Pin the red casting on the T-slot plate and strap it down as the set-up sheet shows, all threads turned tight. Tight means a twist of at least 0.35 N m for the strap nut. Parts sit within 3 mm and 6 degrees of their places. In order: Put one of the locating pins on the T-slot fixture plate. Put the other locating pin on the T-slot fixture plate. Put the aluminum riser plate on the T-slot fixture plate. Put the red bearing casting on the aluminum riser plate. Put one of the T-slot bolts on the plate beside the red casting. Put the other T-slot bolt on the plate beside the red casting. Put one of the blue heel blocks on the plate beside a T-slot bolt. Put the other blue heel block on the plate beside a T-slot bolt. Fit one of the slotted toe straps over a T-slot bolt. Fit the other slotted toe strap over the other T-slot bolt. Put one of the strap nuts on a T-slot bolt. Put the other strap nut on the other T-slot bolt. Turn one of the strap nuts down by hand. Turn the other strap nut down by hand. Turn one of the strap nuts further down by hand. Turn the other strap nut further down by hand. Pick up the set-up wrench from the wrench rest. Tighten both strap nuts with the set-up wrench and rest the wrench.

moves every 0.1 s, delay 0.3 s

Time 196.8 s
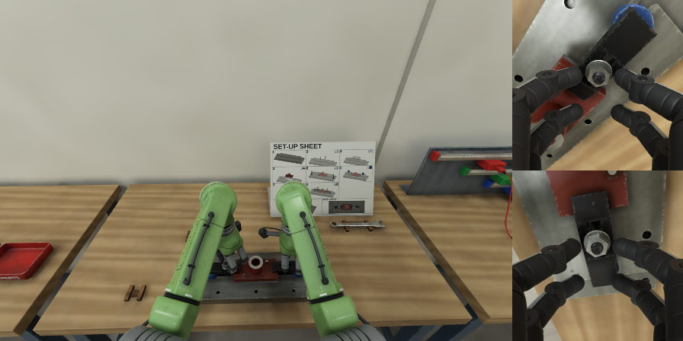C536 R527653349507600501491500600026t518479646i518521646m482521646r482479646e540615277 L481654352504600506420500560026t518521646i518479646m482479646r482521646e460609275

R493500504501441500500e500503501 L491500497500441500500e500499501
R492499503501441500500e499508503 L491500496500441500500
R492499501500441500500e499507504 L492500494500441500500
R491499499500441500500 L494499492500441500500
R491499497500441500500 L496499491500442500500
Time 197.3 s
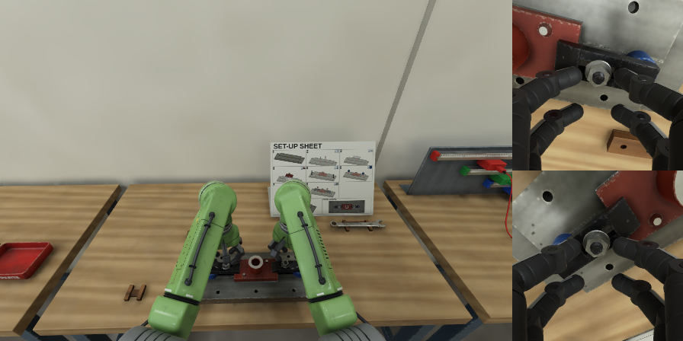C536 R524653353503600507407500538026t518479646i518521646m482521646r482479646e540616278 L476653352497600506410500456026t518521646i518479646m482479646r482521646e460608275

R492500494500441500500 L498500490500441500500
R493499493500441500500e501491497 L499500490500441500500e501519505
R495500492500441500500e501487496 L501500490500441500500e501523506
R496500491500441500500e501491498 L502499491500442501500e501509503
R498499491500442500500 L505498492500441500500e501498502
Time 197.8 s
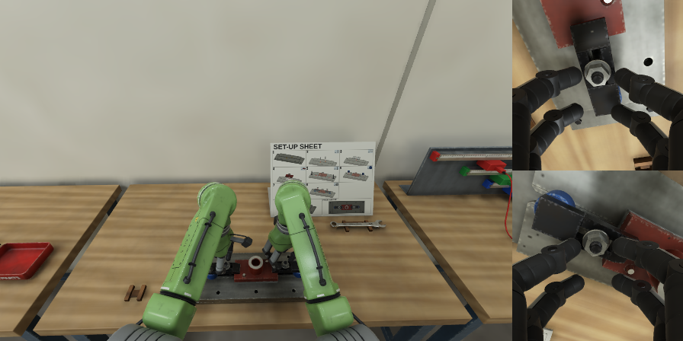C535 R519654352495600505425500434026t518479646i518521646m482521646r482479646e540617278 L474654348493600500499500400026t518521646i518479646m482479646r482521646e459606274

R500500490500441501500 L507500493500441500500e500497501
R502499491500441501500 L508500494500441500500e500494501
R504499492501446500500 L508499497500445500500e500493501
R503499495501466500500 L505500498500465500500e500496501
Le500500501
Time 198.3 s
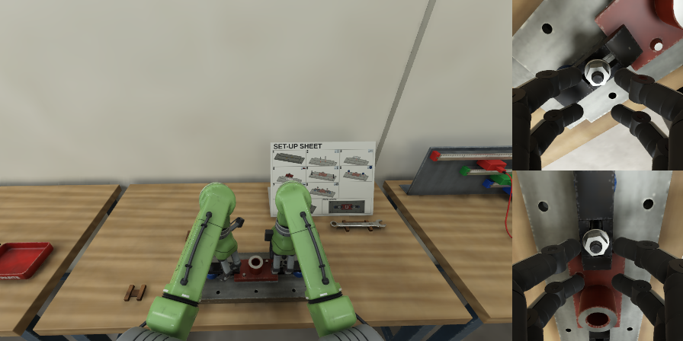C535 R518653348493600498524500403026t518479646i518521646m482521646r482479646e540616278 L476653344497600494588500452026t518521646i518479646m482479646r482521646e460607274

hold
R500499499500500500500
L500499499500500500500
hold
R500500499500500500500
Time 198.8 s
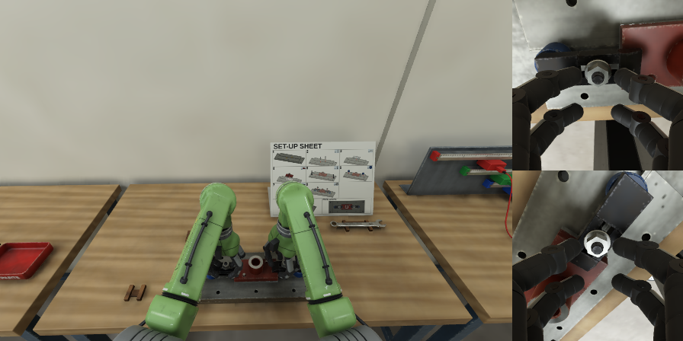C536 R519653346494600496562500421026t518479646i518521646m482521646r482479646e540617278 L478654343499600493600500492026t518521646i518479646m482479646r482521646e460606274

R501500498500496500500 L500500499500496500500
R501501498500493499500t500502500i500498500m500498500r500502500 L501501499500493500500t500498500i500502500m500502500r500498500
R501501498500495499500t500505500i500496500m500495500r500504500 Lt500493500i500505500m500504500r500496500
R500500499500498500500r500504500 Lt500496500
R500499499t500505500i500496500m500495500r500504500 Lt500496500i500505500m500504500r500496500
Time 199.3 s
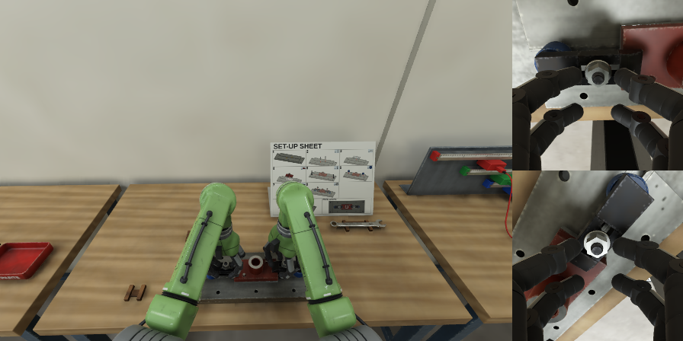C536 R519654346495600495566500425025t518479646i518521646m482520646r482479646e540617278 L478654343500600493600500498026t518521646i518479646m482479646r482521646e460605274

Rt500505500i500496500m500495500r500504500 Lt500496500i500505500m500504500r500496500
Rt500502500i500496500r500504500 Li500500501m500504500r500496500
Rt500502499i500497499m500497499r500503499 L500500499500499500500t500501500i500499500m500504500r500496500
Rt500506497i500492497m500493497r500507497 Lt500495497i500510496m500507497r500493497
R500500499500504500500e500495500 L499500499500504500500t500495498e500501501
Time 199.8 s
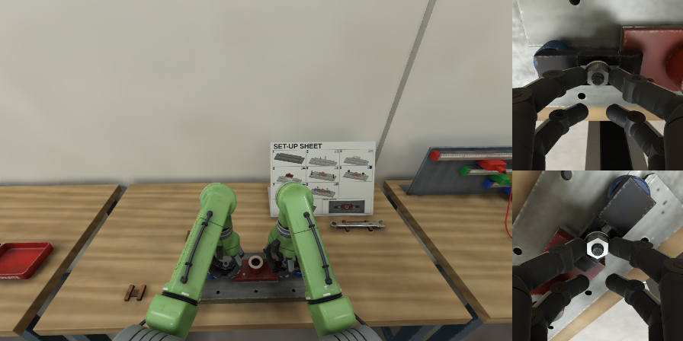C535 R519654346495600495567500426016t518485647i518516647m482513647r482485646e540617278 L478654343500600493600500499016t518515647i518483647m482485646r482515646e460605274

R498500501500523500500t500507498i500492497m500494498r500506498 L496500499500524500500t500493498i500511497m500505498r500495498e500506501
R496500504500544500500t500507498i500491497m500496499 L494500499500544500500m500503499r500497499e500511502
R496500506500554500500t500508498i500490497m500496499r500504499 L493500501500554500500t500493497i500509497m500503499r500497499e500514503
R498500507500557500500t500509497i500489496m500495498r500504498 L493501503500556500500t500492497i500511496m500504499r500496499e500512503
R500500507500557500500t500510497i500487496m500494498r500506498 L494501505500556500500t500491496i500513495m500505498r500495498e500508503
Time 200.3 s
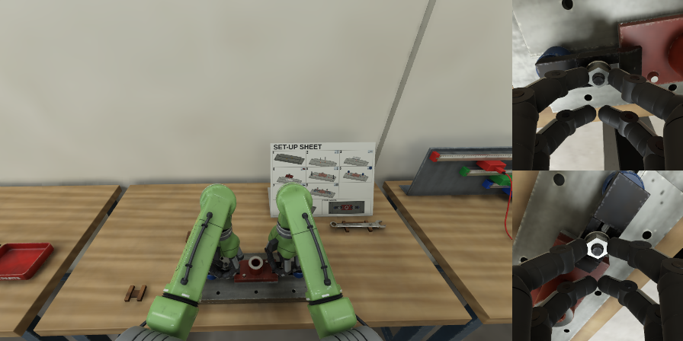C535 R518654347494600497539500408013t518486646i518515646m482507644r482492644e540615277 L477654344498600494594500466012t518514646i518486646m482492644r482508644e460608275

R502500507500556500500t500511496i500485495m500493497r500507497e501483496 L495501505499556500500t500490497i500514495m500506498r500494498e500503502
R504500506500556500500t500512495i500484494m500492496r500508497e501487497 L497501506499557500500t500489496i500515494m500507497r500493497e500503502
R505501506501556500500t500513495i500482493m500490496r500510496e500499500 L498501507500557500500i500517493m500508496r500492496e500505502
R506501504501557500500t500514494i500481492m500489495r500511495e500502500 L500501507500556500500t500487495i500519493m500510496r500490496e500507503
R507501503500556500500t500515493i500480491m500488494r500512494e500498500 L501501507500556500500t500486494i500520491m500511495r500489495e501506504
